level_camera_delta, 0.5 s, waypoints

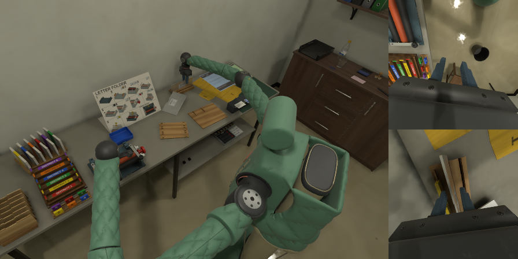R 31 1177 1672, 4 100 -5, 64 -7 -77, 32. L -262 947 556, 1 100 -1, 47 -1 -88, 36. Base. Camera 2052, 7 72 69, 100 -9 0

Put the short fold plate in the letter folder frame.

R499501500500500500468 L500500500500500500500
